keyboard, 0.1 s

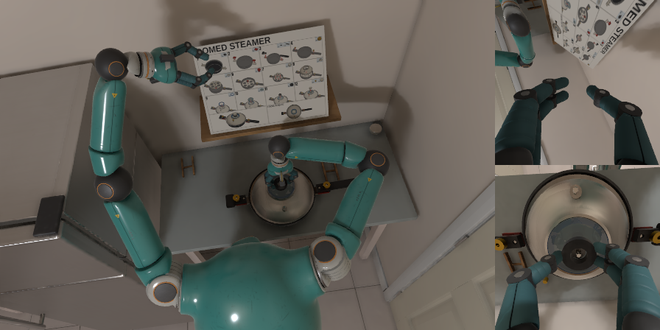R -17 1170 631, -1 100 -3, -99 -2 -11, 42, tips 0 -29 145, 12 30 146, -12 30 147. L -187 622 694, 77 48 42, -19 -44 87, 26, tips 0 22 146, 12 -21 147, -12 -21 147. Base. Camera 2178, -10 85 52, 99 12 0

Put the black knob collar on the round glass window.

R> f3 x14
